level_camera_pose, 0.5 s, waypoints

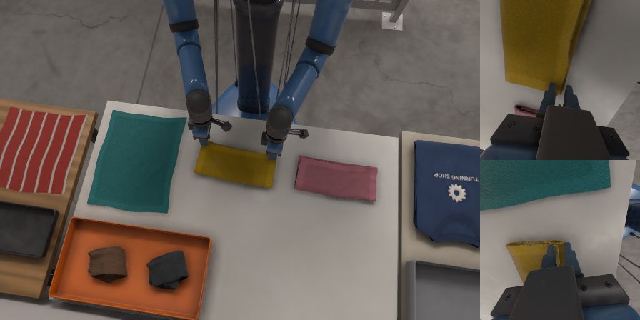R -141 1167 467, -2 99 -13, 14 14 98, 20. L 99 1166 412, -2 99 -14, 14 14 98, 20. Base. Camera 2039, -1 95 32, 100 1 0
R465792367498599487514514598020 L525792353498599486514514598020 B500500500

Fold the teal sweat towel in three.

R465792369499599490514510598020 L525792355499599490514511598020
